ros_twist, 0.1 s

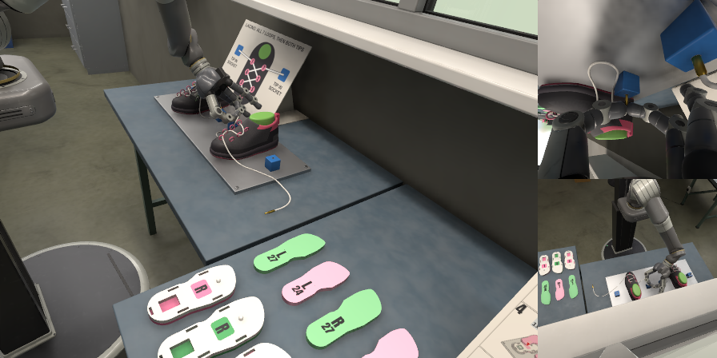R 630 -140 64, 29 -64 -71, 92 38 3, 0, tips 0 -13 158, 30 95 176, 0 8 161, -30 94 177. Base. Camera 50 -923 532, 56 59 -58, 76 -64 9

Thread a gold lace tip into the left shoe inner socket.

twist: {linear: {x: -0.009, y: 0.023, z: -0.002}, angular: {x: 0.00, y: 0.00, z: 0.00}}
gripper: {position: 0.000}
thumb: {thumb_x: 0.000, thumb_y: 0.018, thumb_z: -0.018}
index: {index_x: 0.000, index_y: 0.000, index_z: 0.000}
middle: {middle_x: 0.000, middle_y: -0.010, middle_z: -0.010}
ring: {ring_x: 0.000, ring_y: 0.000, ring_z: 0.000}
cmd_vel: {linear: {x: 0.000, y: 0.000}, angular: {z: 0.00}}
